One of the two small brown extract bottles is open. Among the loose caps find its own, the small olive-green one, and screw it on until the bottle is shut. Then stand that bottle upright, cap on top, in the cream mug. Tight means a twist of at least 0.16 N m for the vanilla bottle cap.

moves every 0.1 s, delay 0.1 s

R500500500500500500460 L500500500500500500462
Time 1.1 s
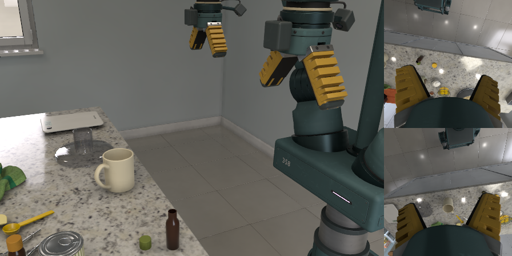C522 R513539480500600500542500409087e573482539 L541537377500600500542500409087e622486401

R499502497500498500460 L499503501502498500500
R497506492500494500460 L498508502505494500500
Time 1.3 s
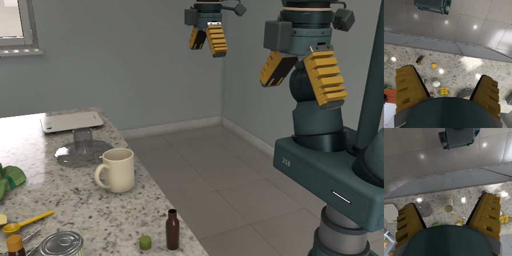C522 R513539480500600500543500409087e572482539 L541538377500600501543501410087e621486401

R494512486500489500500 L496513503508491501500
R491517480500485500500 L494517505511488501500
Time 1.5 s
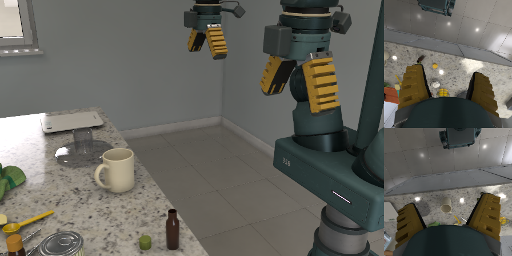C522 R512542477500600500549500413079e570483537 L540540378499600507548506413052e621486401

R490520477500482500463 L494519506513487501500
R489520476500481500500 L494519506513487501500
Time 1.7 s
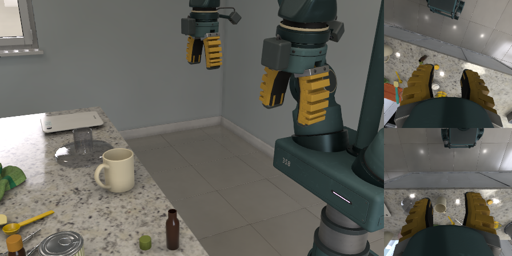C522 R509546472500600500561500420049e566484533 L539545379497599516557515419051e619487399

R490520476500481500500 L495518506512487501500
R490520477499482500500 L494518506512487501500
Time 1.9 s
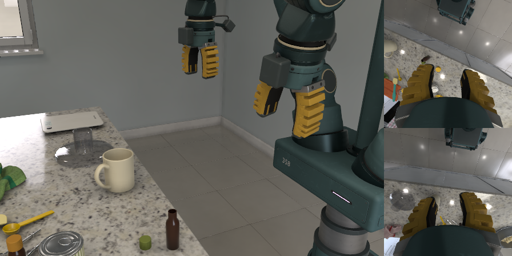C522 R507550467500600500571500430043e561485529 L537549380495597524564522427051e618488398

R490521476499481500500 L494519506512486501500
R489520476500481501500 L494519506512486501500
